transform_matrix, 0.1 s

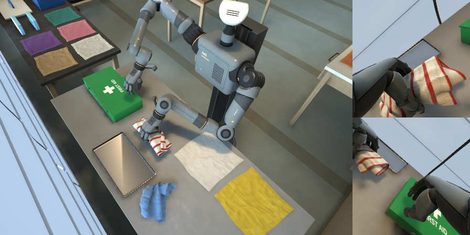R 480 -253 146, 1 1 -100, 100 8 1, 30, tips 16 24 123, 26 70 124, 6 70 125, -15 70 121. L 570 9 81, 1 -2 -100, -100 -6 0, 70, tips 17 7 123, 27 -80 125, 6 -79 125, -15 -79 121. Base. Camera 893 603 1106, -40 -46 -80, -78 63 3
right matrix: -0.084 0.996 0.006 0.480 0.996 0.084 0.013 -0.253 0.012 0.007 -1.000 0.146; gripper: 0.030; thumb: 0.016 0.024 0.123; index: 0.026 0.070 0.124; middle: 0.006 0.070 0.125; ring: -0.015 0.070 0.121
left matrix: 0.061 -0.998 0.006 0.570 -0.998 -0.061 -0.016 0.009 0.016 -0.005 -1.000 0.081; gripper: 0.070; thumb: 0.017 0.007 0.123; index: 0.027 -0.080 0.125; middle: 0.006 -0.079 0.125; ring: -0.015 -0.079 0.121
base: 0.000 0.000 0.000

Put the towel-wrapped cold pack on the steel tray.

right index: 0.025 0.070 0.124
left matrix: 0.046 -0.999 0.006 0.601 -0.999 -0.046 -0.015 0.011 0.016 -0.006 -1.000 0.082; gripper: 0.056; thumb: 0.018 -0.025 0.125; index: 0.025 -0.062 0.122; middle: 0.006 -0.070 0.122; ring: -0.015 -0.074 0.120
